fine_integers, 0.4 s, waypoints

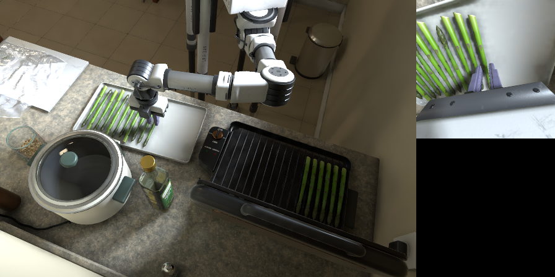R 463 -412 950, 1 0 -100, 48 88 0, 16. Base. Camera 1008 -378 1756, -47 14 -87, 24 97 3
46310,-41199,94993,7783,30338,20,1586,0,0,0

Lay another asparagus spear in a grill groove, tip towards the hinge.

46164,-41017,94653,7800,30334,-19,1586,-23,-3,0
